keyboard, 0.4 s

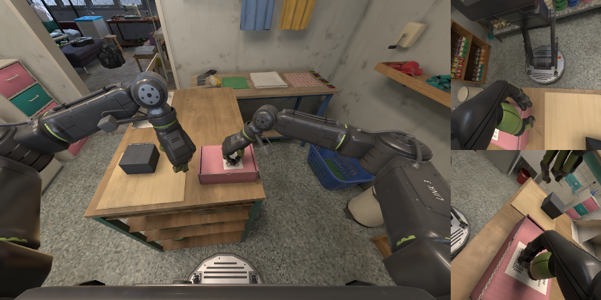R 34 472 362, 10 99 8, -99 10 -5, 0, tips 14 42 124, 23 49 124, 6 50 125, -10 43 56, -22 42 50. L -157 371 283, -28 91 31, -61 -42 67, 17, tips 15 -30 124, 24 -62 125, 7 -63 125, -10 -40 66, -21 -39 60. Base. Head 0 48. Camera 564, 0 74 67, 100 0 0

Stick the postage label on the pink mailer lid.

R> a3 r1 w35 ring 0 -1 3 little 0 -1 3 L> x1
